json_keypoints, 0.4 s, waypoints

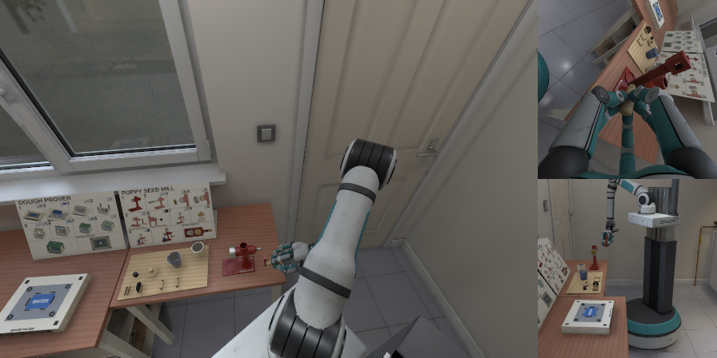R 337 -171 890, 55 67 -50, 80 -60 7, 16, tips 0 -14 146, 15 -4 146, 9 13 146, -11 15 145, -16 -5 145. Base. Camera 4 131 1731, 58 -47 -67, -63 -78 0
{"arm": {"points": [271.1, -251.2, 950.5, 322.4, -159.9, 889.1, 351.2, -181.7, 891.5], "thumb": [0.0, -14.0, 146.0], "index": [14.5, -3.9, 145.9], "middle": [9.0, 12.9, 145.9], "ring": [-10.8, 15.2, 145.3], "little": [-16.0, -5.4, 144.8]}, "base": [0.0, 0.0, 0.000]}

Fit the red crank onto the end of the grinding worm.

{"arm": {"points": [323.0, -314.5, 854.6, 374.7, -219.7, 797.9, 407.3, -248.3, 796.4], "thumb": [0.0, 15.5, 124.4], "index": [-22.3, 7.3, 114.6], "middle": [-13.0, -20.1, 109.9], "ring": [9.6, -18.6, 115.2], "little": [17.0, 10.6, 114.8]}}
